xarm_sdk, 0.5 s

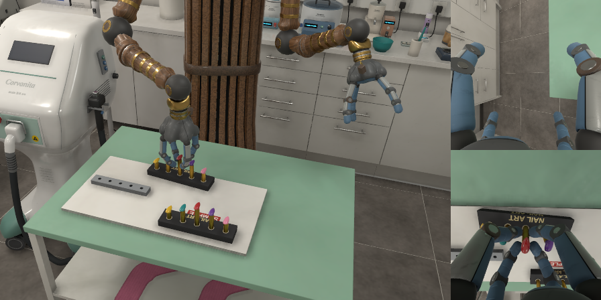R 602 -213 883, 0 0 -100, 91 41 0, 27, tips 0 -23 179, 22 0 179, 0 23 179, -23 0 178. L 625 440 1079, 54 19 -82, 31 -95 -2, 195, tips 0 110 179, 110 0 179, 0 -110 179, -110 0 179. Base. Camera 1797 -212 1721, -83 11 -55, 10 99 4
right.set_servo_cartesian([601.6, -213.2, 882.9, -179.8, -0.2, 114.3])
right.set_gripper_position(115)
right.move_thumb(0.0, -23.5, 178.8)
right.move_index(22.4, -0.2, 178.5)
right.move_middle(-0.1, 22.7, 178.5)
right.move_ring(-23.1, -0.1, 178.3)
left.set_servo_cartesian([624.7, 439.5, 1079.0, -178.6, -35.0, 17.3])
left.set_gripper_position(850)
left.move_thumb(0.0, 109.8, 178.8)
left.move_index(109.8, 0.0, 178.8)
left.move_middle(0.0, -109.8, 178.8)
left.move_ring(-109.8, 0.0, 178.8)
base.move(0.0, 0.0, 0.0)

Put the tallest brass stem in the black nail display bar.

right.set_servo_cartesian([601.5, -214.0, 900.9, -179.8, -0.2, 114.3])
right.set_gripper_position(134)
right.move_thumb(0.0, -24.2, 178.8)
right.move_index(25.4, -0.2, 178.8)
right.move_middle(-0.1, 25.6, 178.7)
right.move_ring(-25.5, -0.1, 178.5)
left.set_servo_cartesian([624.6, 439.6, 1078.9, -178.6, -35.0, 17.3])
left.move_middle(0.0, -109.9, 178.8)
base.move(-0.1, -0.1, 0.0)
